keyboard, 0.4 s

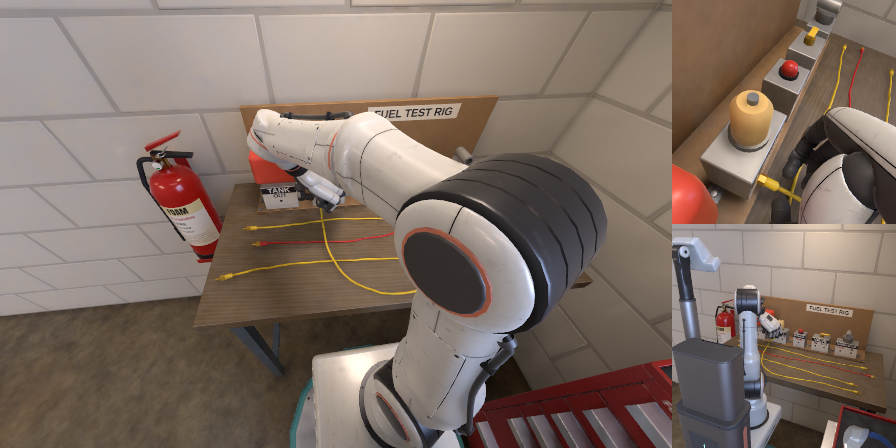R -56 477 545, -24 94 27, 97 20 15, 13, tips 23 42 155, 25 90 157, 9 62 97, -14 59 85, -31 57 77. Base. Camera 1407, 0 73 68, 100 0 0

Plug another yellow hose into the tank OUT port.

> a35 r29 s50 i2 q23 l1 x1 thumb 1 1 1 middle -1 0 5 ring 0 0 2 little 1 -2 3
